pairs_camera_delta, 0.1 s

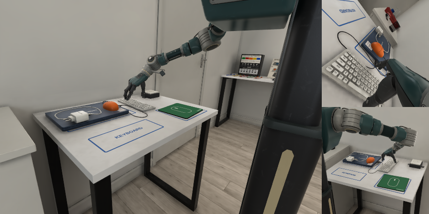R -147 -61 925, -23 87 44, -69 17 -70, 96, tips 15 -12 123, 23 106 124, 6 107 125, -10 40 66, -21 39 60. Base. Camera 1027, 5 -95 -30

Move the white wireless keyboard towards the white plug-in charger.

position x=+0 y=+19 z=+6 rotation rx=-1.3 ry=-0.1 rz=-1.1 thumb thumb_x=+1 thumb_y=+0 thumb_z=+0 index index_x=+0 index_y=+0 index_z=+0 middle middle_x=+0 middle_y=+0 middle_z=+0 ring ring_x=+0 ring_y=+0 ring_z=+1 little little_x=+0 little_y=+0 little_z=+0 | base forward=+0 left=+0 turn_left=+0.0
